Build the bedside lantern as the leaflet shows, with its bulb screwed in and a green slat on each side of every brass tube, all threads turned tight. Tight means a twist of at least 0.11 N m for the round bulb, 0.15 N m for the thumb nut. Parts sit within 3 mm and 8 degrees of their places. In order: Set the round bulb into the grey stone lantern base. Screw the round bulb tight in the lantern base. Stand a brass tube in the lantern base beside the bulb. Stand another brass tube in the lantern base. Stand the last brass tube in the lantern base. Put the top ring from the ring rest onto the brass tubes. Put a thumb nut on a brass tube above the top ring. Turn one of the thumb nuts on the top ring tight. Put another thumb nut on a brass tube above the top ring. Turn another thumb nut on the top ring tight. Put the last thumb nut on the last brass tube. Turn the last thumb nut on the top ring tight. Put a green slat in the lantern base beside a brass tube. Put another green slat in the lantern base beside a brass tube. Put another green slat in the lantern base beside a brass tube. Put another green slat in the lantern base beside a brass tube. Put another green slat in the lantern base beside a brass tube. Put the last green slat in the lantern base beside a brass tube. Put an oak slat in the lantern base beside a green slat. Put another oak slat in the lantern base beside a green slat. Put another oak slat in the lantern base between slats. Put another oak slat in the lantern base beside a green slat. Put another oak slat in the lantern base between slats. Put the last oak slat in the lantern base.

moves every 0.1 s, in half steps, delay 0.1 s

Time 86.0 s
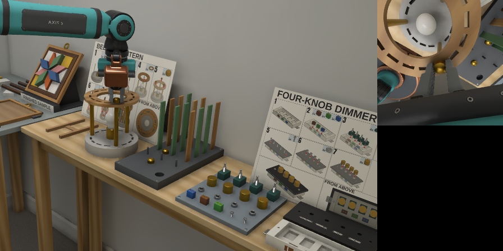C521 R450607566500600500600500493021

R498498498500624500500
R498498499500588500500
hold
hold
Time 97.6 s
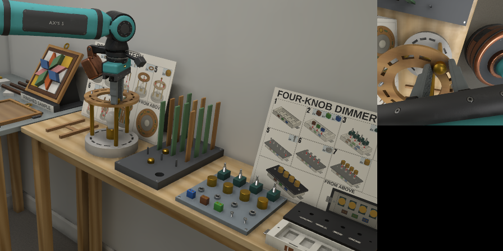C521 R450608566500600500495500400031

R496496498500412500500
hold
hold
R498498499500498500480
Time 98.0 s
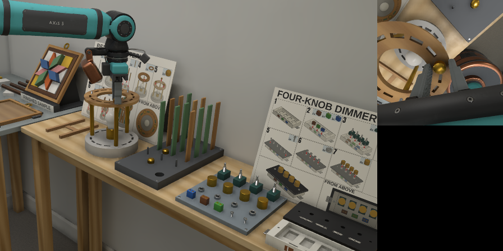C521 R450608566500600500533500406031

hold
hold
hold
R499498497501508498500
R499498497501546498500
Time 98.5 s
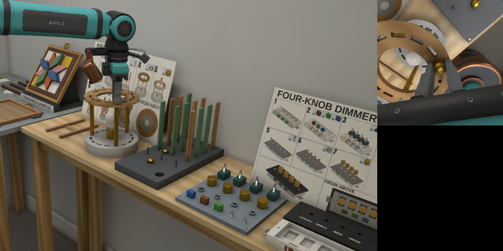C521 R450608566499600500534500406021

R499498497500588500500
R499498498500620500500
R498498498500630500500
R498498498500634500500
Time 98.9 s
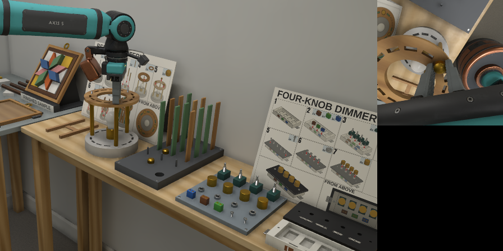C521 R450608566500600500482500402021

R498498499500634500500
R498498496500636500500
R497498497500634500500
R497498497500634500500
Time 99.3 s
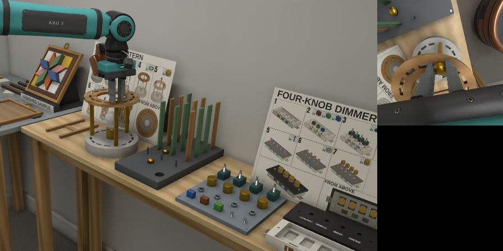C521 R450608566500600500416500446021

R499498497500634500500
R499498498500634500500
R498498498500634500500
R498498498500634500500
